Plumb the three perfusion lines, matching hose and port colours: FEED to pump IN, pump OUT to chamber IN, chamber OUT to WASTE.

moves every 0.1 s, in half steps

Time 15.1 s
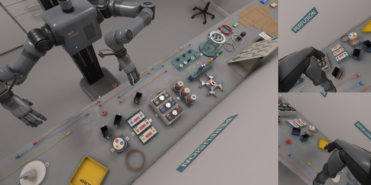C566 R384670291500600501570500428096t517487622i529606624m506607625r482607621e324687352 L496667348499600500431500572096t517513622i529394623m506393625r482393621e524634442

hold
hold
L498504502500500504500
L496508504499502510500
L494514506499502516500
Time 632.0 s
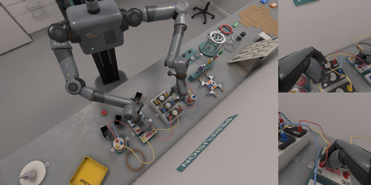C566 R535736292530593523561499421000t513563611i523546623m506565625r486543556e421678334 L573694327470593477439500579032t517477624i526428624m506429624r487459566e575632448

hold
hold
hold
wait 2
Rt512517488i501509503m500507499
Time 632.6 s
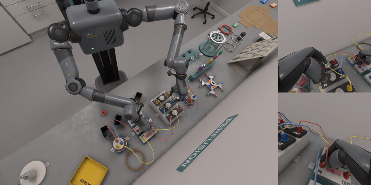C566 R535736292530593522561499421000t513563611i523545623m506565625r486543556e422678334 L573694327470593477439500579032t517477624i526428624m506429624r487459566e575632448

Ri501510502
Ri501510502
Ri501510501
R502500500i501510501 L502500500
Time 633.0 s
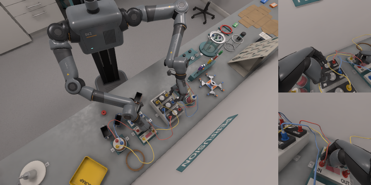C566 R534736293530593522561499421000t515568609i524553624m506573625r486543556e421678334 L572694327470593477439500579032t517477624i526428624m506429624r487459566e575632448

Ri501510501
Ri501513501m500499500
Ri501514502
Ri501515502
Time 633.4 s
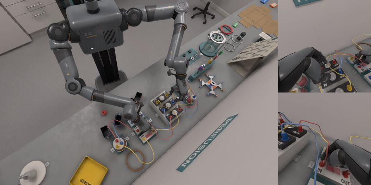C566 R535736293530593522561499421000t515570608i524554622m506573625r486543556e422678334 L573693327470593477439500579032t517477624i526428624m506429624r487459566e575631448

Ri501516503
R500500500i501516503
Ri502517503
hold
R498500500 L498500500
R496498498
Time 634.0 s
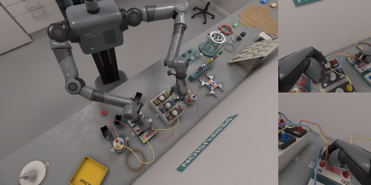C566 R535736293530593523561499421000t516572608i524555621m506573625r486543556e422678334 L573694327470593477439500579032t517477624i526428624m506429624r487459566e575632448

R496494496
R494490496
R492486494
R488486493
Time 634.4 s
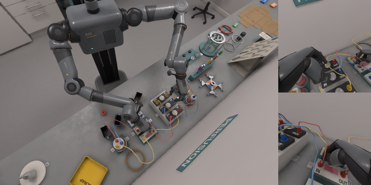C566 R533734291530593522561499421000t516572608i524556621m506573625r486543556e420678333 L573694327470593477439500579032t517477624i526428624m506429624r487459566e575632448

R488486493
R484486493
R484486493
R486490495
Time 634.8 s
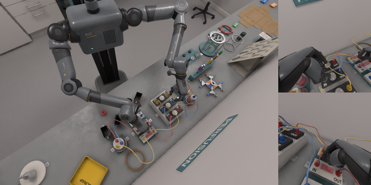C566 R530731290530593522561499421000t516572608i524556621m506573625r486543556e417677332 L573694327470593477439500579032t517477624i526428624m506429624r487459566e575632448

R488492495
hold
R498498498
hold
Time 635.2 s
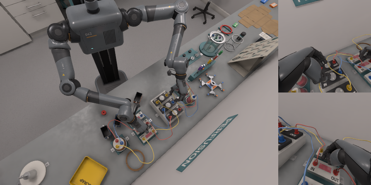C566 R529730289530593523561499421000t516572608i524556621m506573625r486543556e415677331 L573694327470593477439500579032t517477624i526428624m506429624r487459566e575632448

hold
Rt507501498i501512504m500493500r500498505
Rt500463515i501513503m500494499r500497511
Rt498452516i502517503m500499499
Rt498456514i502520503r500500506
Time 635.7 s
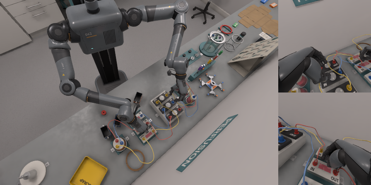C566 R529730289530593523561499421000t514551618i525561623m506569625r487540565e415677331 L573694327470593477439500579032t517477624i526428624m506429624r487459566e575632448

Rt501470506i501511501r500500501
Rt502488501
hold
Rt501499500
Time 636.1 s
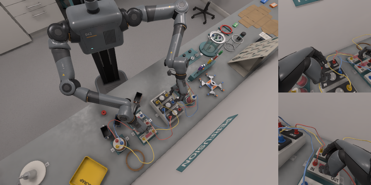C566 R529730289530593523561499421033t515522624i526572624m506571624r487540566e415677331 L573694327470593477439500579032t517477624i526428624m506429624r487459566e575632448

Rt501500500i500499500
hold
Rt501501500
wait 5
R504502504t500504500i500498500m500497500
R508506508t500505500i500497500m500496500
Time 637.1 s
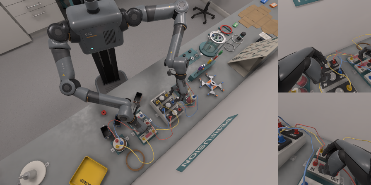C566 R529730289530593523561499421031t517523624i526571624m506571624r487540566e416677332 L573694327470593477439500579032t517477624i526428624m506429624r487459566e575632448

R511508513m500496500
R515508517t500503500i500497500m500496500
R513508515i500497500
R509506511
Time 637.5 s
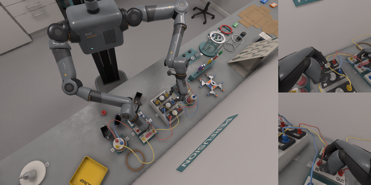C566 R532732292530593523561499421022t517528624i525567624m506566624r487540566e418678333 L573694327470593477439500579032t517477624i526428624m506429624r487459566e575632448

Rt500504499i500499500m500499500
R502500502t501514496i500495499m500494498r500500498
R500500500t500501500i500501500m500499500r500500501
Rt501508498i500496499m500496499r500500499
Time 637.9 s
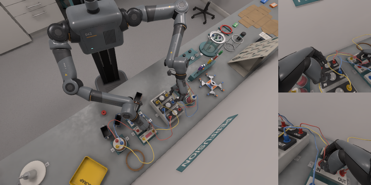C566 R533732293530593523561499421010t517536622i525564624m506562623r487540565e418678333 L573694327470593477439500579032t517477624i526428624m506429624r487459566e575632448

Rt500493502i500501501m500503501r500500501
Rt500495501i500503501m500501501
R500500500502500500500t500499502i500498501m500497501r500500501
Rm500496501
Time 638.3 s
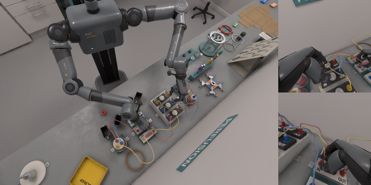C566 R533732293530593523561500421017t517531623i525566625m506563624r487540566e418678333 L573694327470593477439500579032t517477624i526428624m506429624r487459566e575632448

Rt500504500i500495500m500495500
R500500500500498502500t500505500i499495500m500495500
Rt500505500i500495500m500494500
R500498500500500500500i499495500m500495500
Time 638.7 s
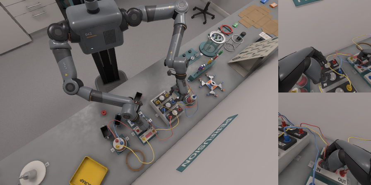C566 R533732293529593524562501422004t517537624i525559625m506556625r487540567e419678333 L573694327470593477439500579032t517477624i526428624m506429624r487459566e575632448

R500500500t500501500i499494500m500494500
Rt500499500i499494500m500494500
R502504500i499494500m500494500
R504510500i499493499
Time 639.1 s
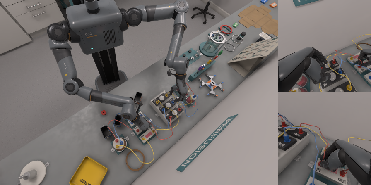C566 R533732293529593523562500421000t517536624i524553625m506549625r487540567e419678333 L573694327470593477439500579032t517477624i526428624m506429624r487459566e575632448

R504516502t500507498i500496498m500497498
R502526502t500511497i500496498m500497498r500500498
R500534502t500512497r500500497
R500536502t500512496i500496498m500497498
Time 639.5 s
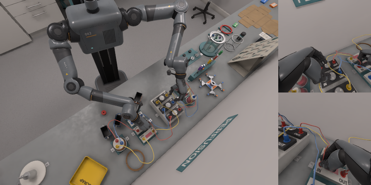C566 R534733293530592523562499421000t518537624i524551625m506547624r487540565e420678334 L572693328470593477439500579032t517477624i526428624m506429624r487459566e575632448

R502538502m500497498r500500497 L504504496
Rt500509498i500496499r500501498
hold
hold
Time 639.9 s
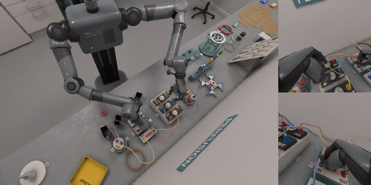C566 R534733293531592523562499422000t518537624i524551625m506546623r487541562e421678334 L572693328470593477439500579032t517477624i526428624m506429624r487459566e575632448

hold
R500528502
R502516502
R502506500
